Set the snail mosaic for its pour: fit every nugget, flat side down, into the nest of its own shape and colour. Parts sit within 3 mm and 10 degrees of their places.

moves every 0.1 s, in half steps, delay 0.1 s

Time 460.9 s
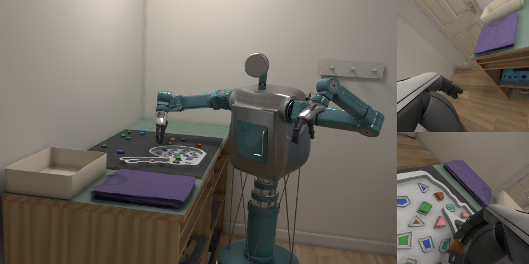C513 R465623737499600501487501401022t515528624i524564625m507565625e476590830 L603588629500600500576500565096t515512623i521394624m504394625e681577663

R628512486499460498500
R619512486501464497500
R591510489501472497500
R557506493499482498500
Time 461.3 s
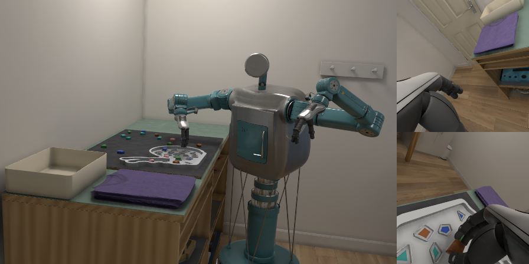C513 R492625735499600501516501401022t515528624i524564625m507565625e476594827 L603588629500600500576500565096t515512623i521394624m504394625e681577663

R528504497499490498500
hold
hold
hold
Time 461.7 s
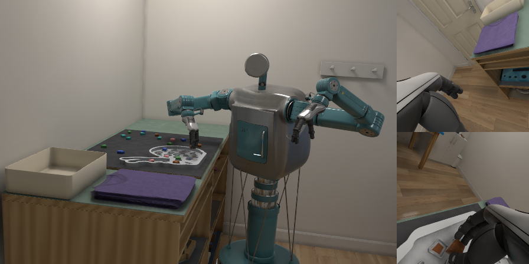C513 R500626734500600500524500403022t515528624i524564625m507565625e475595824 L603588629500600500576500565096t515512623i521394624m504394625e681577663

R513520498
R523540497
R520542499
R512532501
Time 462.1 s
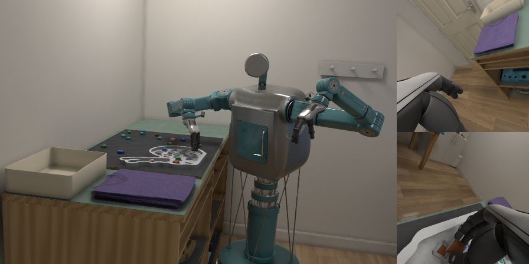C513 R502630734500600500524500403022t515528624i524564625m507565625e476597824 L603588629500600500576500565096t515512623i521394624m504394625e681577663

R504522500
R502516499
R500512500t501505499
R500510500
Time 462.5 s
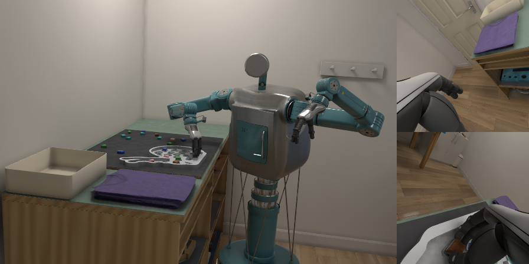C513 R504636734500600500524500403022t515528624i524564625m507565625e477600824 L603588629500600500576500565096t515512623i521394624m504394625e681577663

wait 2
Rt501504500i500499500m500499500
Rt500501500
Rt500499500i500501500m500501500
R500504500t500499500i500501500
Rt500498500i500502500m500502500
Rt500497500i500503500m500503500
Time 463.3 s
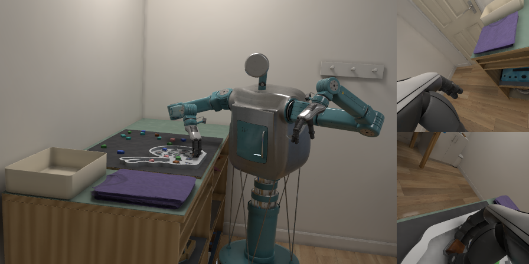C513 R504637734500600500524500403024t515526624i524565625m507565625e477600825 L603588629500600500576500565096t515512623i521394624m504394625e681577663

Rt500496500i500504500m500504500
hold
hold
Rt501500500i500501500
R500496500t500499500i500503500m500503500
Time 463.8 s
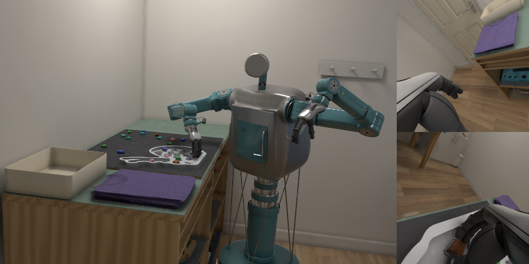C513 R504637734500600500524500403032t515523624i524569625m507569625e477600825 L603588629500600500576500565096t515512623i521394624m504394625e681577663

R500476500498500501500e494484501
R496456502498502501500t500501500i499500500m500500501
R483454511500514500500i500499500
R464464523500526500500
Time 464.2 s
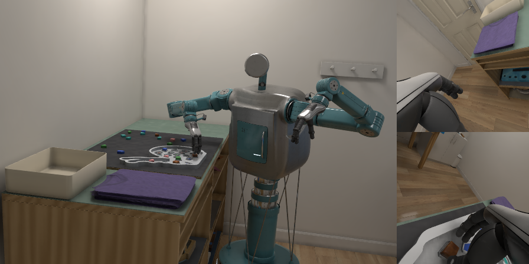C513 R503631734500600499522499403034t515523624i524571625m507571625e476598825 L603588629500600500576500565096t515512623i521394624m504394625e681577662

R434470543500548500500
R409472560500566500500
R400480572500574500500
R397488575500578500500
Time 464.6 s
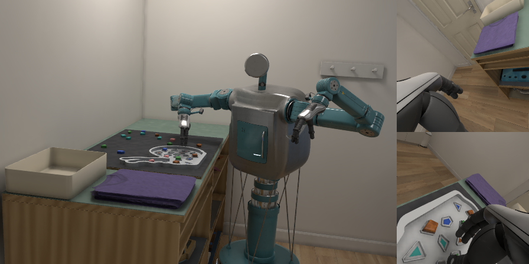C513 R487625744500600500483500401032t515523624i524571625m507570626e479590837 L603588629500600500576500565096t515512623i521394624m504394625e681577662

R397492580500578500500
R396494582500578500500
R398496586501578502500
R400496590501578502500
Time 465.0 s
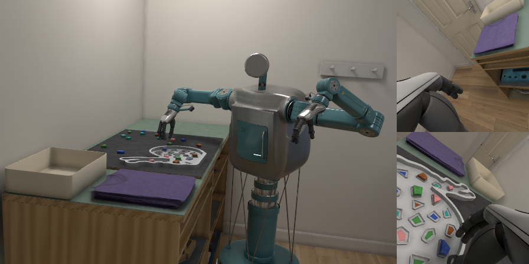C513 R464623761500600499431500428032t515523624i524571625m507570626e487581851 L603588629500600500576500565096t515512623i521394624m504394625e681577662

R402498593501578502500
R404500597501576502500
R406502598502576499500
R410504600502578499500
